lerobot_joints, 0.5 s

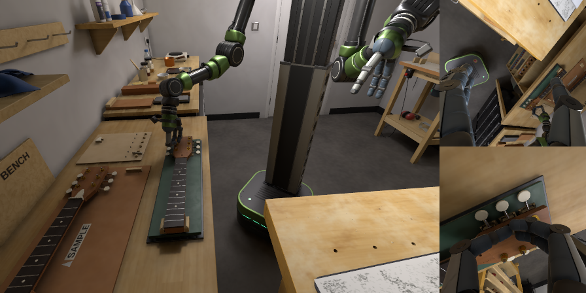R joints 9 21 62 20 -58 141, 619 -284 52, -14 -5 -99, -91 -39 14, 0, tips 0 -10 129, 12 4 128, -12 11 132. L joints 32 -4 141 40 -92 148, 440 323 349, 27 -9 -96, 91 -31 29, 126, tips 0 75 145, 12 -74 147, -12 -74 147. Torso joints 831. Base. Camera 1137 335 557, -67 -49 -56, -58 81 -2
{"right_j1.pos": 9.0, "right_j2.pos": 21.4, "right_j3.pos": 62.5, "right_j4.pos": 19.7, "right_j5.pos": -57.9, "right_j6.pos": 141.5, "right_grip.pos": 0, "right_thumb_x.pos": 0.0, "right_thumb_y.pos": -9.5, "right_thumb_z.pos": 128.8, "right_index_x.pos": 11.5, "right_index_y.pos": 3.8, "right_index_z.pos": 127.8, "right_middle_x.pos": -11.5, "right_middle_y.pos": 10.7, "right_middle_z.pos": 131.8, "left_j1.pos": 32.0, "left_j2.pos": -3.7, "left_j3.pos": 141.0, "left_j4.pos": 40.5, "left_j5.pos": -92.4, "left_j6.pos": 148.4, "left_grip.pos": 100, "left_thumb_x.pos": 0.0, "left_thumb_y.pos": 75.2, "left_thumb_z.pos": 145.4, "left_index_x.pos": 11.5, "left_index_y.pos": -74.1, "left_index_z.pos": 146.5, "left_middle_x.pos": -11.5, "left_middle_y.pos": -74.1, "left_middle_z.pos": 146.5, "t1.pos": 831.1, "forward.pos": 0.0, "left.pos": 0.0, "turn_left.pos": 0.0}

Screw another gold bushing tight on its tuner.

{"right_j1.pos": 10.4, "right_j2.pos": 27.6, "right_j3.pos": 53.0, "right_j4.pos": 32.4, "right_j5.pos": -79.4, "right_j6.pos": 89.1, "right_grip.pos": 8, "right_thumb_x.pos": 0.0, "right_thumb_y.pos": -14.0, "right_thumb_z.pos": 128.8, "right_index_x.pos": 11.5, "right_index_y.pos": 11.5, "right_index_z.pos": 128.7, "right_middle_x.pos": -11.5, "right_middle_y.pos": 15.3, "right_middle_z.pos": 131.8, "left_j1.pos": 32.0, "left_j2.pos": -3.6, "left_j3.pos": 141.0, "left_j4.pos": 40.5, "left_j5.pos": -92.4, "left_j6.pos": 148.4, "left_grip.pos": 100, "left_thumb_x.pos": 0.0, "left_thumb_y.pos": 75.2, "left_thumb_z.pos": 145.4, "left_index_x.pos": 11.5, "left_index_y.pos": -74.1, "left_index_z.pos": 146.5, "left_middle_x.pos": -11.5, "left_middle_y.pos": -74.1, "left_middle_z.pos": 146.5, "t1.pos": 831.1, "forward.pos": -0.1, "left.pos": 0.0, "turn_left.pos": 0.0}
